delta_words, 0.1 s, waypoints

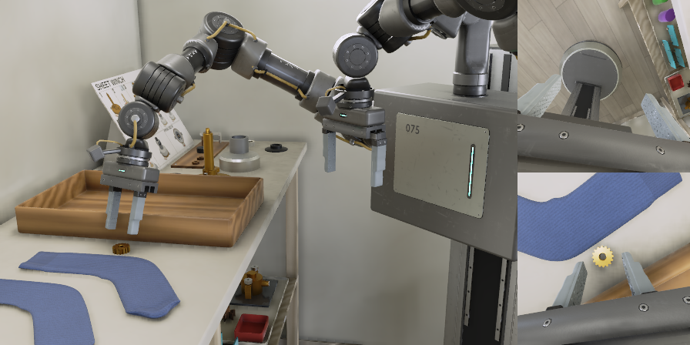R -277 417 1107, -18 94 -28, -84 0 54, 49. L 163 299 1045, 0 100 0, -57 0 82, 110. Base. Camera 468, -1 27 96, 100 2 0

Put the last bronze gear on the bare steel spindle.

R down 5 ccw 1 L right 1 up 1 away 1 B500500500
